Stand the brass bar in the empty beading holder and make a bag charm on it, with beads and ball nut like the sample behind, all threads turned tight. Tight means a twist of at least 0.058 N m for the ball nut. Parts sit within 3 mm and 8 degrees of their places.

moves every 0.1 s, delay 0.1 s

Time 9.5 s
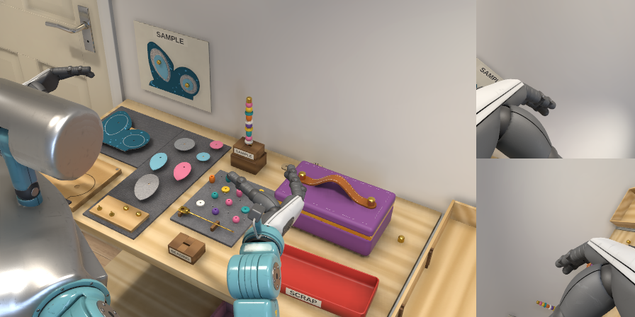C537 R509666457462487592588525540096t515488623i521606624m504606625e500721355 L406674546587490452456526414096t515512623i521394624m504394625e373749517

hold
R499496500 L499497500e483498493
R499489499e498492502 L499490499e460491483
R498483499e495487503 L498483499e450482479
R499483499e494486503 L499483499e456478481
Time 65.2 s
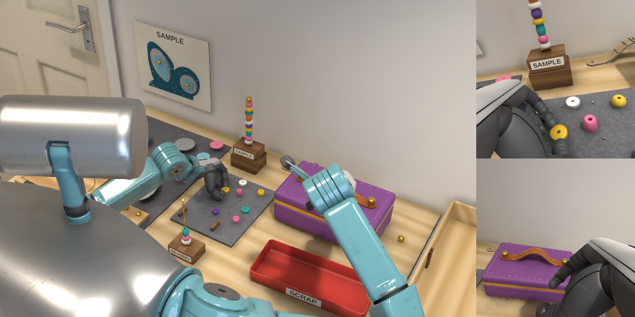C537 R538699477469587540579500562013t515527624i516567626m506544574e561695384 L491754547546588489478500402009t518472606i518439607m507456572e400731494

Lm500500497
Lm500500497
Lm500500497
Lm500500497
Lm500500497
Lt499498499
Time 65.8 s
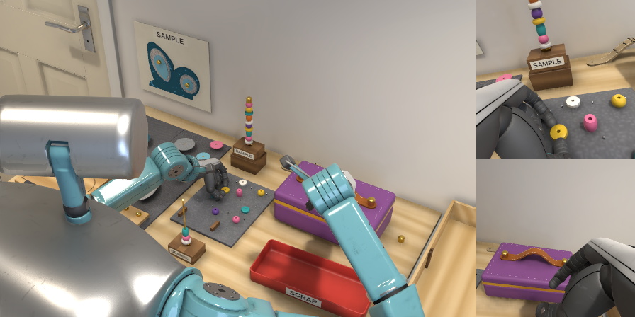C537 R538699477469587540579500562013t515527624i516567626m506544574e561695384 L490754547546588489478500403009t518472606i518438607m507456567e400732494

L501501502m500499498
L501497502
L501489501
L501480501
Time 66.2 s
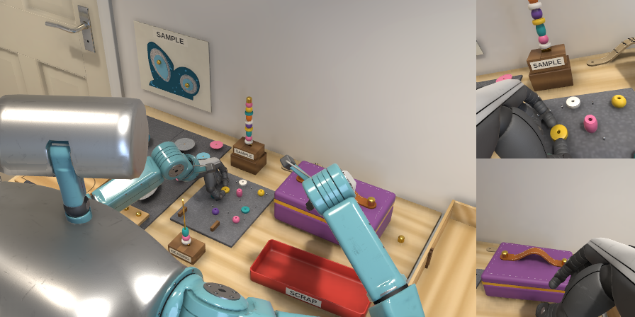C537 R538699477469587539579500562013t515527624i516567626m506544574e561695384 L491753547546588489478500402010t517472607i518439607m507455564e400731494

L497474495500503500500t501497499i501504500
L493472487500506500500t500499499i500502500m500500501
L487472478500510500500m500501502
L482472468500513500500m500501503
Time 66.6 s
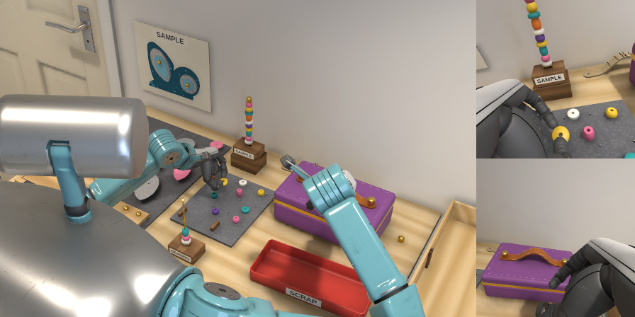C537 R538699477469587540579500562013t515527624i516567626m506544574e561695384 L489742543546588487472500404008t518470606i518440608m507455565e400730497

L479473463500516500500
L479474461500517500500
L479474462499517501500t500498500i500504499e481496507
L479474461499517501500i501504498m500500499e483494508
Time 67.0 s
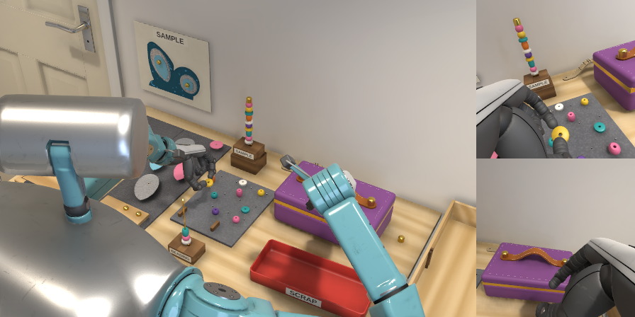C537 R538699477469587540579500562013t515527624i516567626m506544574e561695384 L480730527542588478452501412007t517470606i518440608m507456567e391730498

L480473461499517500500t500497499i501505498m500499498
L480474461499517500500
L480475464499516501500
L482477467500514501500m500500499
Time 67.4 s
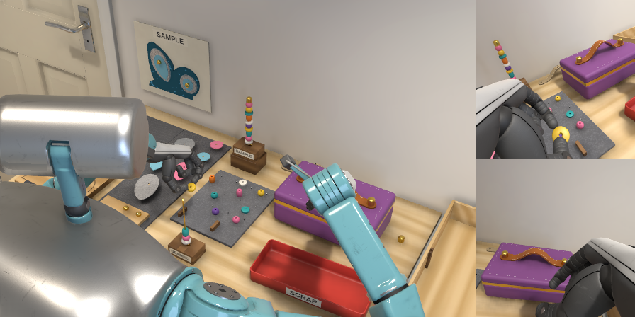C537 R538699477469587540579500562013t515527624i516567626m506544574e561695384 L471719511535588468432501427007t517470607i518440608m507455565e385728500

L486482473500512500500
L490487481499509500500
L494492490
L498497496499502500500t500499498i500504498
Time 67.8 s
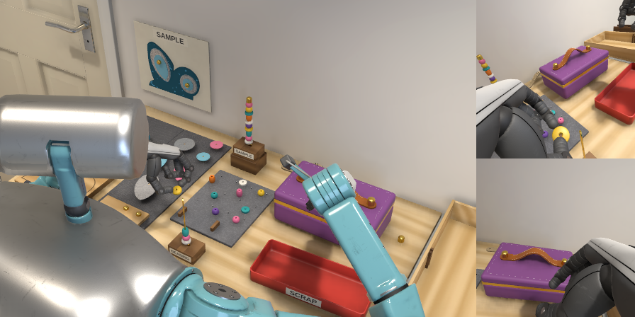C537 R538699477469587540579500562013t515527624i516567626m506544574e561695384 L465712501530588464422500437007t517470607i518440608m507456565e384726503

Lm500500502
hold
Lt500499499m500500502
Lm500500502
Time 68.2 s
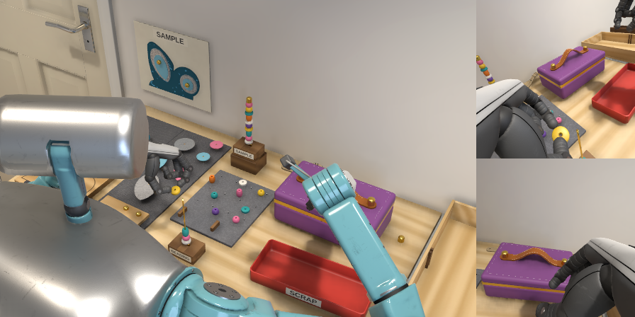C537 R538699477469587539579500562013t515527624i516567626m506544574e561695384 L465712500529588463421500438007t517470607i518440608m507456566e384725503

hold
hold
L501499500497500504500e501491508
L501499500493500508500e502483515
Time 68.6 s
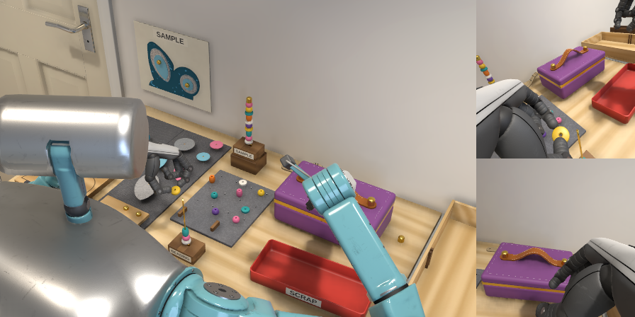C537 R538699477469587540579500562013t515527624i516567626m506544574e561695384 L465712500529588462421499438007t517470607i518440608m507456568e384725503

L501499500492500509500e502479517
L502499500492500509500e502480516
L502499500492500509500e502479514
L501499500491500509500e502480513
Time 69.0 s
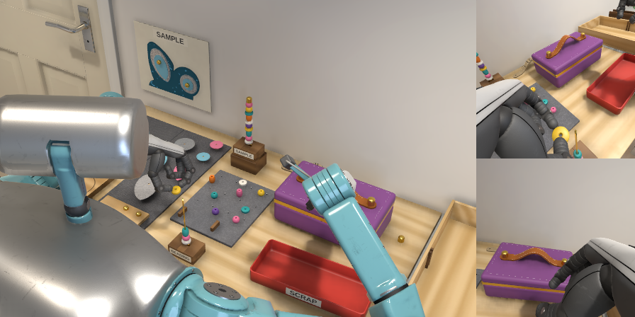C537 R538699477469587539579500562013t515527624i516567626m506544574e561695384 L465711500517586452422482440007t517470607i518440608m507456568e385717510

L501500500492500509500e502481512
L501500500493500508500e502483510
L501499500496500505500
hold
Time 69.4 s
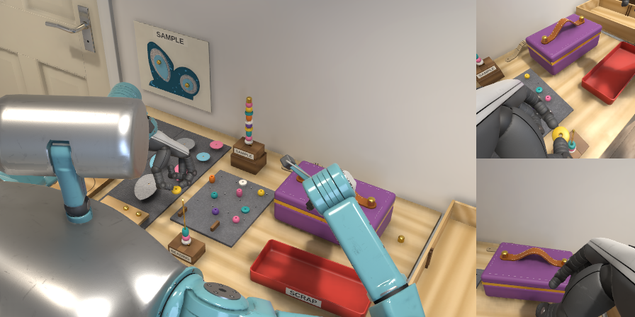C537 R539699477469587539579500562013t515527624i516567626m506544574e561695384 L465711499507582443426466442007t517470607i518440608m507456568e386709515

hold
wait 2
L503500497499500499500e498498501
L506501494498500498500e498497501
L507503493e498498501
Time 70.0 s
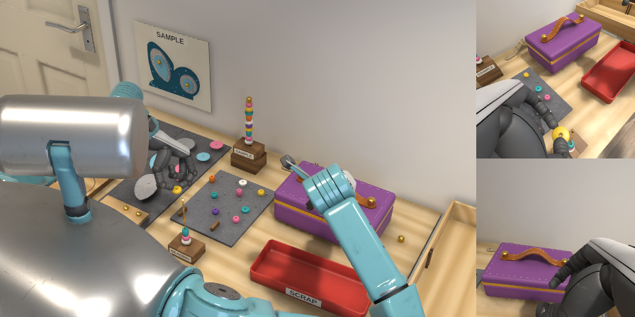C537 R538699477469587540579500562013t515527624i516567626m506544574e561695384 L466711499506581442426465443007t517470607i518440608m507456568e386708515

L506504494499500498500e498499501
L504503495
L503502497
hold
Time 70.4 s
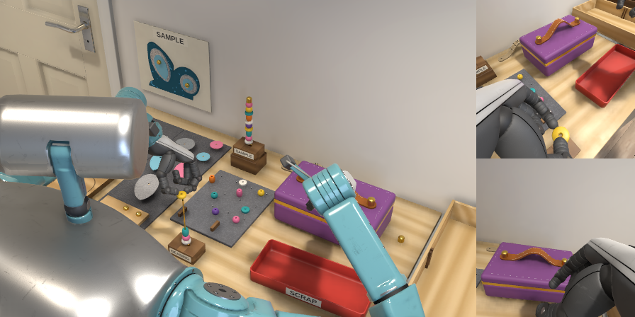C537 R539700477469587539579500562013t515527624i516567626m506544574e561695384 L468712496508580441425466443007t517470607i518440608m507456568e386708515

L500502500
L500503500
L500504500
L500505500
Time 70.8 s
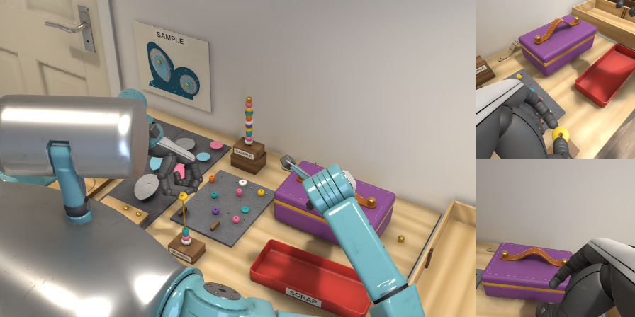C537 R538699477469587540579500562013t515527624i516567626m506544574e561695384 L469713496508580441425466443007t517470607i518440608m507456568e386708515

L500506500
L500509500
L500512500
L500516500
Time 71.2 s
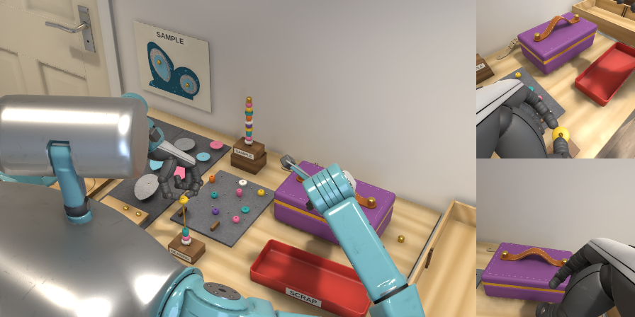C537 R538699477469587540579500562013t515527624i516567626m506544574e561695384 L469716496508580441425466443007t517470607i518440608m507456568e385710514

L500521500
L500524500
L500525500
L500524500
